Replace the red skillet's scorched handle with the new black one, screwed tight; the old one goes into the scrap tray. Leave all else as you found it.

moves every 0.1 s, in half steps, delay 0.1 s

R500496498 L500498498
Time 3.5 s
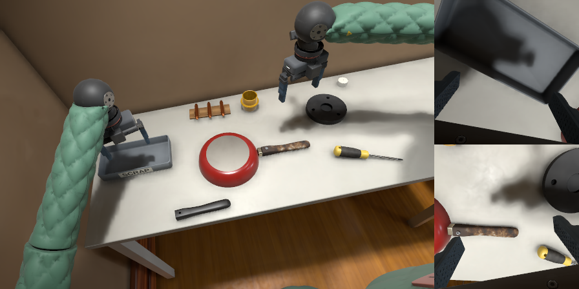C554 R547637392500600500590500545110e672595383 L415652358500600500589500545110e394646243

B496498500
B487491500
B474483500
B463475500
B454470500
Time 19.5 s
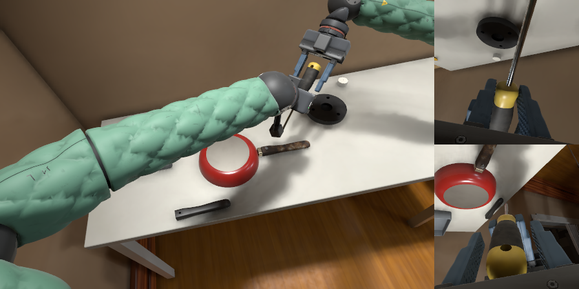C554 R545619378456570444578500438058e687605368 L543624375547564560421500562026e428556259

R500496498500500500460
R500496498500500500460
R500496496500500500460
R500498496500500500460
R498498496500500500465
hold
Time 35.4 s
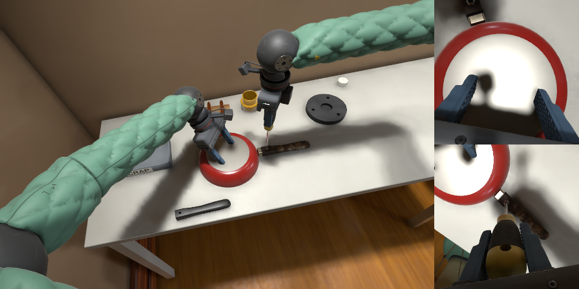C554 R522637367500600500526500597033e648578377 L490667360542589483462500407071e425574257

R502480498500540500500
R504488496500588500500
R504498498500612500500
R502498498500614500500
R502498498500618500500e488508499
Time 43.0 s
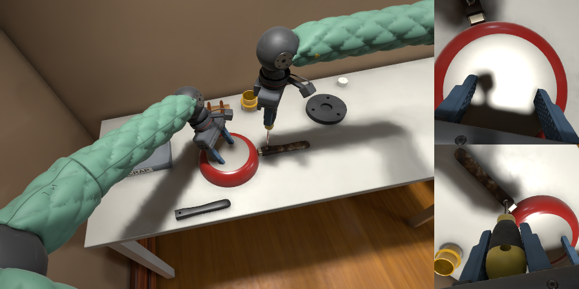C554 R522636367500600499444499417033e648581377 L490667360542589483462500407071e425574257

R502498500500618500500
R502498500500618498500e488508499
R502498500500618498500
R502498498500616500500
R504502498500608500500
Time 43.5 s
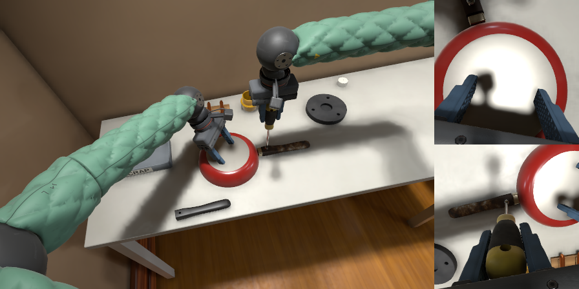C554 R522636367500600500400500507033e648582377 L490667360542589483462500407071e425574257

R504504500500570500500
R502508500500520500500
R502508498500458500500
R502506498500410500500e492496501
R502506498500386500500
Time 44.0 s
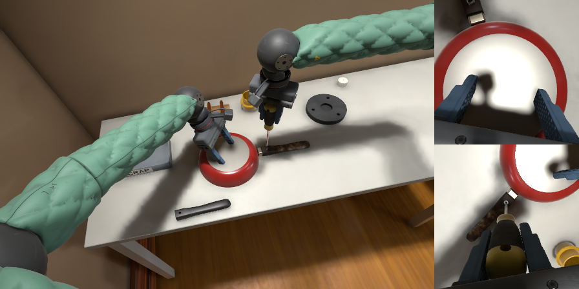C554 R522637367500600500404500526033e649582377 L490667360542589483462500407070e425574257

R502504498500384498500
R502504498500384498500
R502504498500382500500
R504504498500382500500
R504504498500378500500
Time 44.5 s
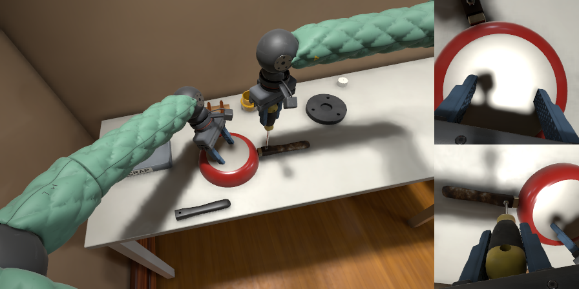C554 R522637367500600500427500432033e648581377 L490667360542589483462500407070e425574257

R504504498500380500500e488498499
R502504498500382500500
R502504498500382500500
R504504498502380500500
R504504498500382500500
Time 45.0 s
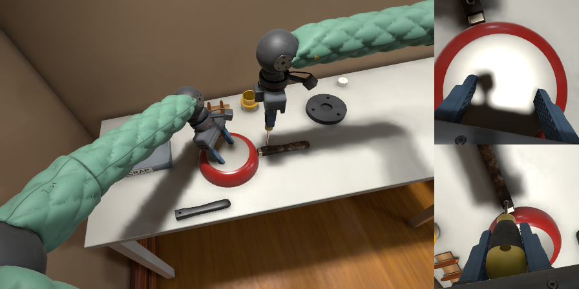C554 R522637366500600500523499403033e648579377 L490667360542589483462500407070e426573258

R504504498500382500500
R504504498500382500500
R504504500500382500500
R504504500500384500500e494500500
R504504500500382500500
